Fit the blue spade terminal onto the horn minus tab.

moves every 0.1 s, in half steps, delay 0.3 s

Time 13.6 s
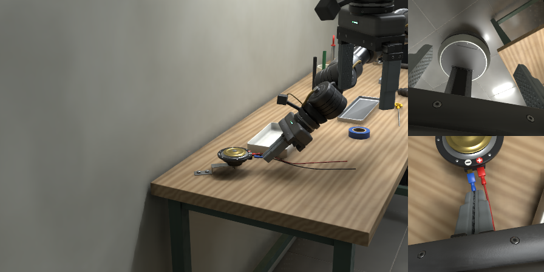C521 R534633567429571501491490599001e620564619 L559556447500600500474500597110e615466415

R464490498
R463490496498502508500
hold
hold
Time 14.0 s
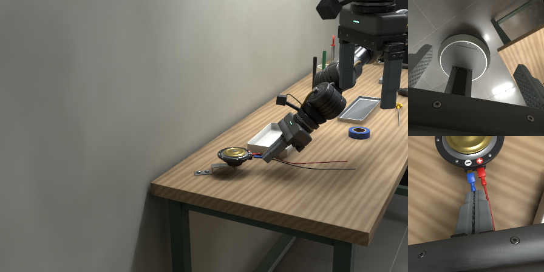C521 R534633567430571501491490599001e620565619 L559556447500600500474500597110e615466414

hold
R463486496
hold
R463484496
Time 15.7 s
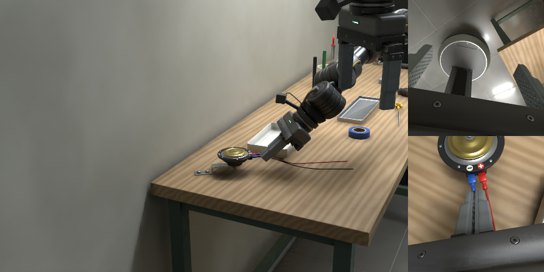C521 R533632566429571501491490599001e619564619 L559556447500600500474500596110e615466414

R505500501
hold
hold
hold
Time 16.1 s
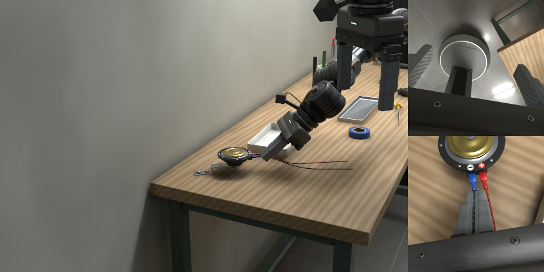C521 R533632566429570501492490599001e620563619 L558556446500600500474500597110e615466415

R500500500
R497498499500500500510
R496498498500500500507
hold
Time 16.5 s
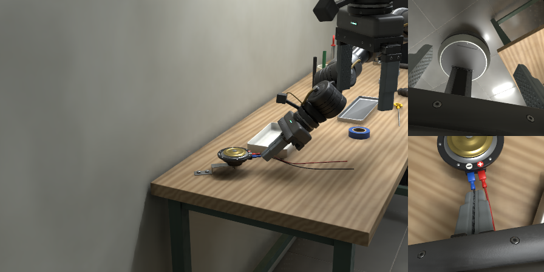C521 R534632566429570501492490599001e620564619 L558556447500600500474500597110e615466415

hold
hold
R500500500
R502498499
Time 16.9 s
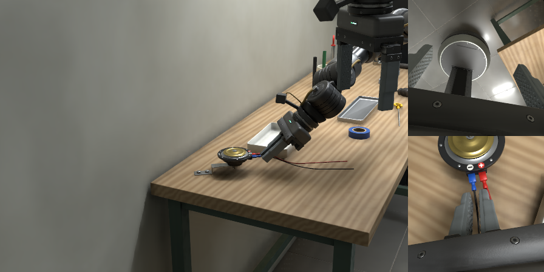C521 R533632566429570501491490599006e620564619 L558556447500600500474500597110e615466415

R503492498
R504484500
R509470499
R516456495500500500540
R526442494500500500540
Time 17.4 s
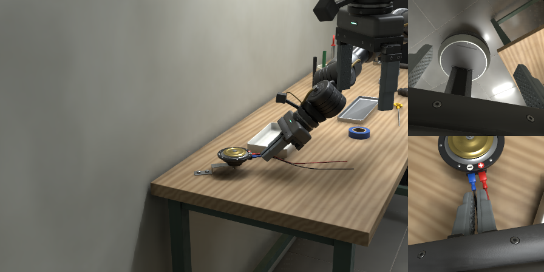C521 R534630566429570501491490599006e620563620 L558556446500600500474500597110e615466414

R532434495500500500540
R537432497500500500534
R537440497
R530456499
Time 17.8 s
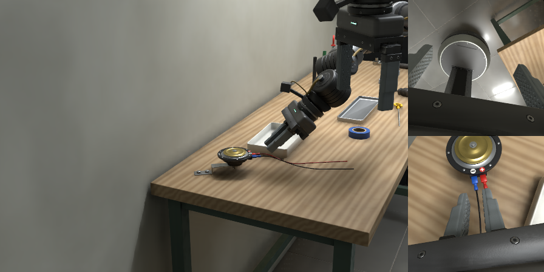C521 R538621565429570501491490599033e619554623 L558556447500600500474500597110e615466414

R519472500
hold
R503498501
hold
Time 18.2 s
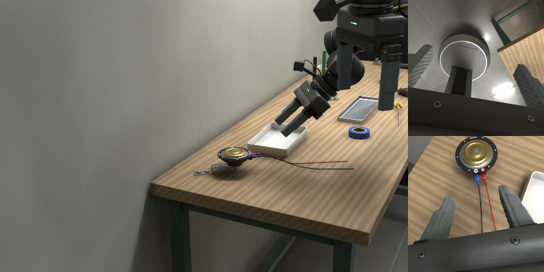C521 R544610565428570501491490599060e619545625 L558556446500600500474500597110e615466415

hold
hold
hold
hold
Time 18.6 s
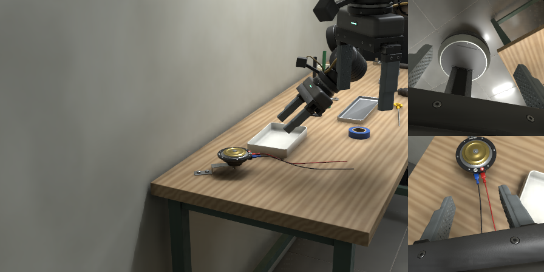C521 R545609565429570501491490599060e619545625 L558556447500600500474500597110e615466415

hold
hold
hold
hold
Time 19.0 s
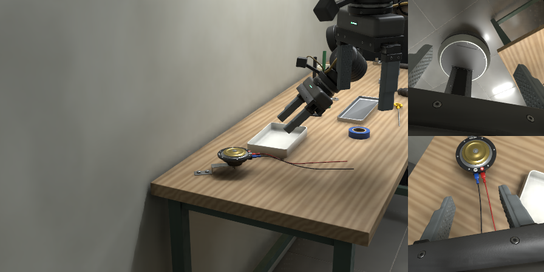C521 R545609565429570501491490599060e619545625 L558556447500600500474500597110e615466415

hold
hold
hold
hold
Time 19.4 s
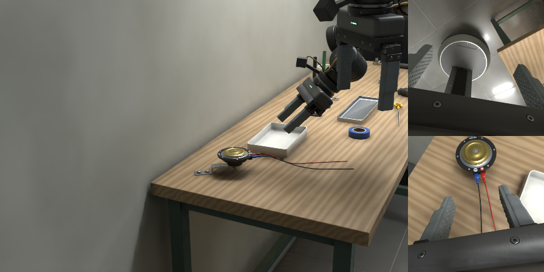C521 R545609565429570501491490599060e619545625 L558556447500600500474500597110e615466415

done
